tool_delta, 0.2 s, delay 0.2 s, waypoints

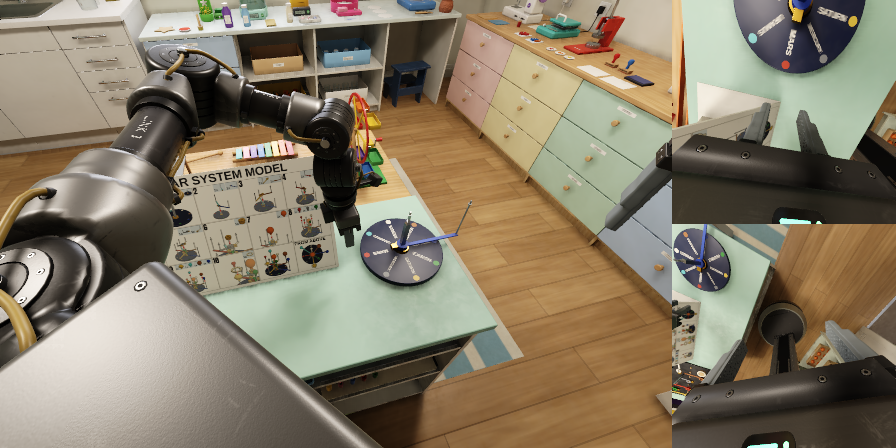R 327 213 167, 0 100 0, 81 0 -59, 110. L 26 550 460, 13 99 4, 26 1 -96, 38. Base. Head 36 48. Camera 684, 0 74 67, 100 0 0

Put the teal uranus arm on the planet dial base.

R500500500500500500500 L379497474499490497500 B500500501
